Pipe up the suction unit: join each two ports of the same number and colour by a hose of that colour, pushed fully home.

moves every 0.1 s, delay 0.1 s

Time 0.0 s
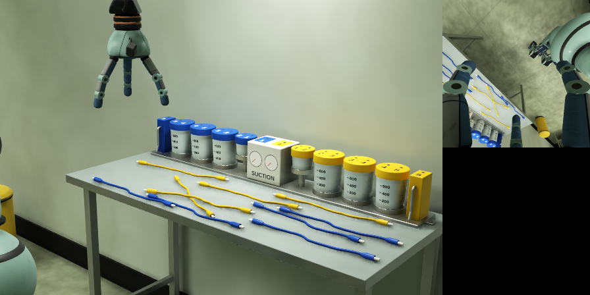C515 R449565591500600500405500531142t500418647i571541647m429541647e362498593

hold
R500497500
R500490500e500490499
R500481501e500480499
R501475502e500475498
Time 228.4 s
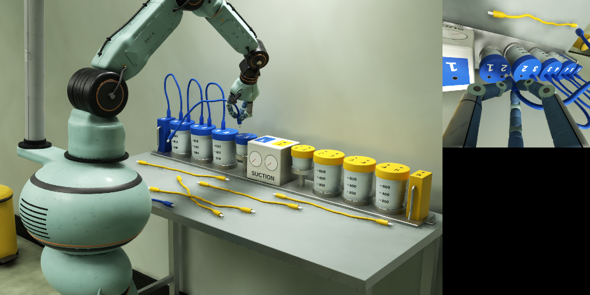C515 R517614770477587544447451569008t500484644i510503646m491503645e477516694

R512505508501488505500
R507503506501492503500
R503501503
R501500501500499500500
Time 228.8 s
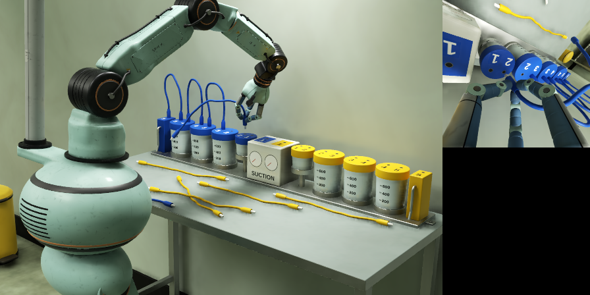C515 R521616773465584540440447559008t500484644i510503646m491503645e482526697

hold
hold
hold
hold
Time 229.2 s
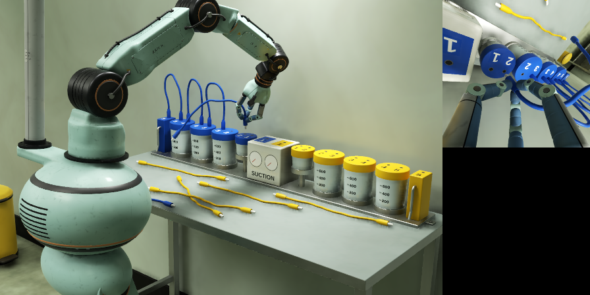C515 R521616773465585540439447559008t500484644i510503646m491503645e483526697

hold
hold
hold
hold
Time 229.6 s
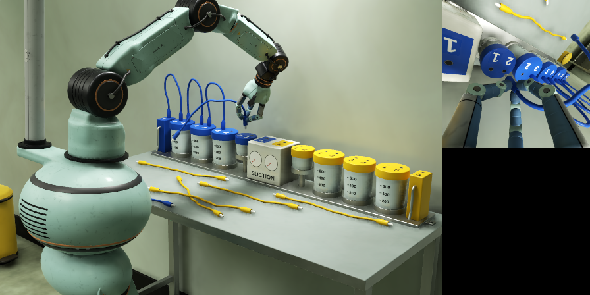C515 R521616773465585540439447559008t500484644i510503646m491503645e482526697

hold
hold
R500501499
R500505499499500501500
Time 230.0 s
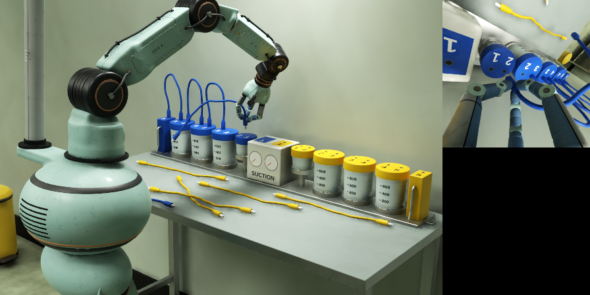C515 R521616773465585540439447559008t500484644i510503646m491503645e482526697

R500509499499500502500
R500509502
R500507504
R499505505
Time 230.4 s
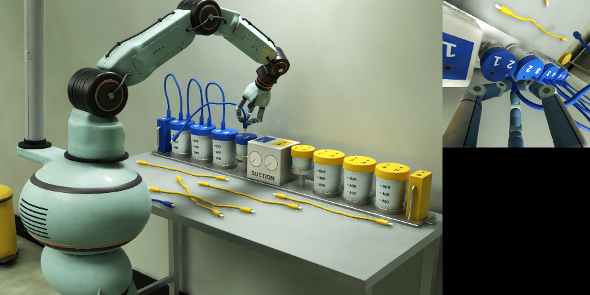C515 R521620773463584539440446560008t500484644i510503646m491503645e484529698

R499504505
R500505505
R500505504
R500502503
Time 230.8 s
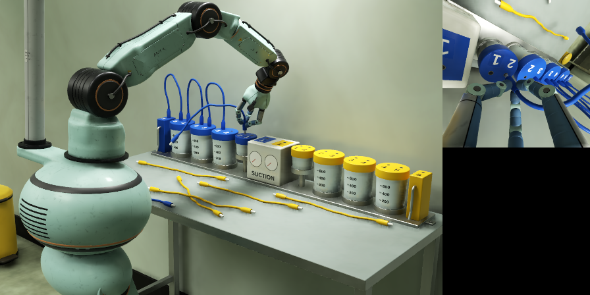C515 R521622775464584539440446560008t500484644i510503646m491504645e484531700

hold
R499501501
hold
hold
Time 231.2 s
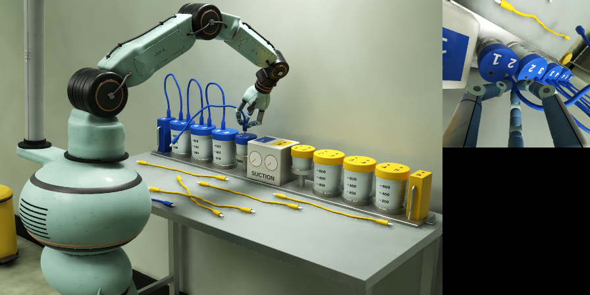C515 R521622776464584539440447560008t500484644i510503646m491504646e484532700

hold
hold
hold
hold
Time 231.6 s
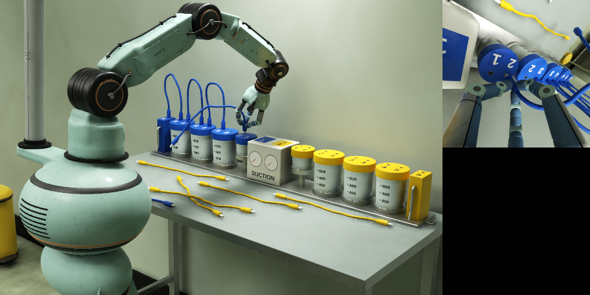C515 R521622776464584539440447560008t500484644i510503646m491504646e484531700

hold
hold
hold
hold
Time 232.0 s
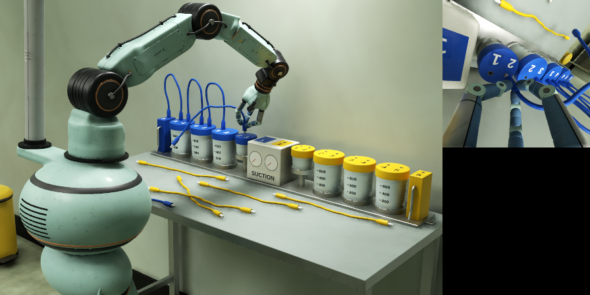C515 R521622776464584539440447560008t500484644i510503646m491504646e484531700

R500502500
R500504500500500501500
R501504499501500503500
R502504499502500505500
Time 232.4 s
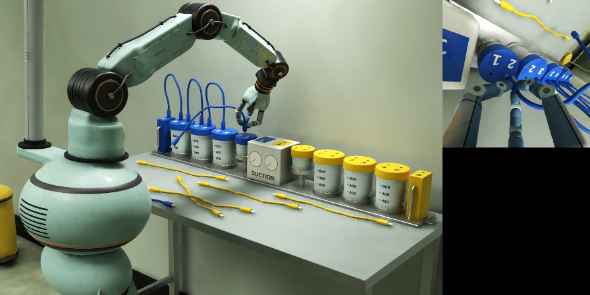C515 R521622775463584539441446560008t500484644i510503646m491504646e485532700

R503505499502500507500
R503505499502500507500
R502504500
hold
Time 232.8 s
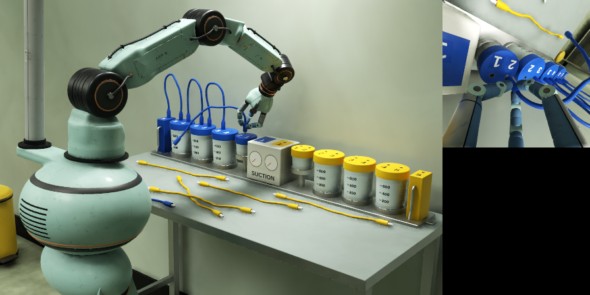C515 R522623775456580542445439558008t500484644i510503646m491504646e488537699

hold
hold
hold
hold
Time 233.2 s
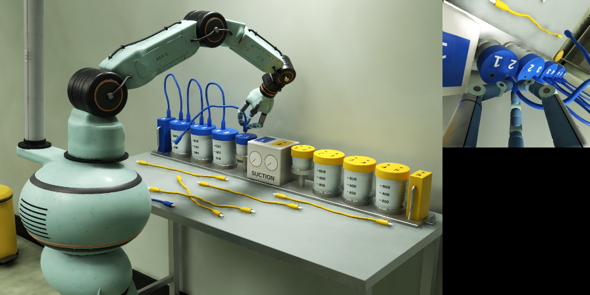C515 R522623775456579542446439558008t500484644i510503646m491504646e488537699

R500504500t500523486i464482468m535481468
R500506500t500530479i459478455m541477456
R500509500t500531478i458478453m542477454
R500511501m542477453
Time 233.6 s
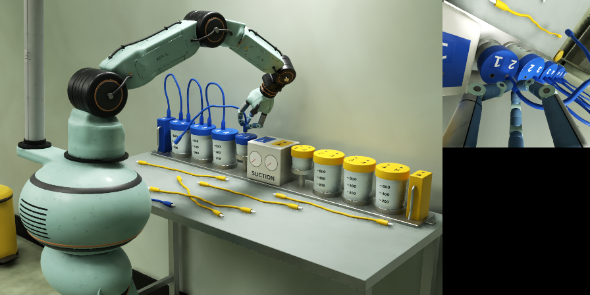C515 R522623775456579542446439558007t500485643i510503646m491504645e488537699

R500511501t500530478
R499512501
R499513501
R500514501
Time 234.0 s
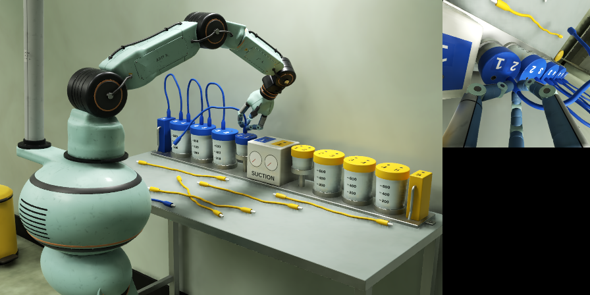C515 R522624775456579542446439557007t500487642i510504646m492506645e488538699

R500515501499500501500
R499513501
R499514501t500527481i457476452
R499515501
